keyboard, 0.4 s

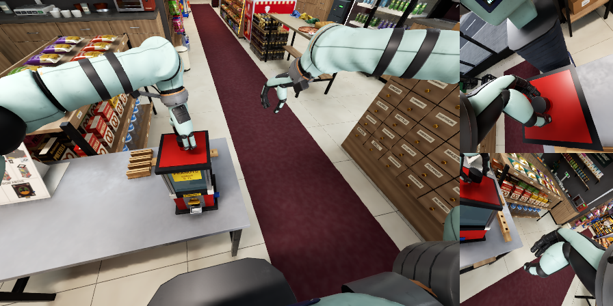R 128 289 436, 0 100 0, -66 0 75, 22, tips 13 22 104, 18 57 105, 4 57 105. L -134 343 349, -23 93 27, -60 -36 72, 40, tips 12 -13 105, 18 -65 105, 4 -65 106. Base. Head -12 45. Camera 672, 1 75 66, 100 -1 0

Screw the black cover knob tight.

L> d1 w2 q48 x1
